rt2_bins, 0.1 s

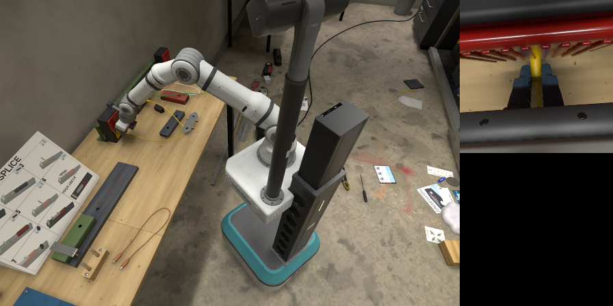R 640 456 43, 36 27 -89, 60 -80 0, 11. Base. Camera -406 578 985, 51 -37 -77, -60 -80 -2

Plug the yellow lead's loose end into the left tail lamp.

0 130 129 127 128 128 128 255 128 128 128
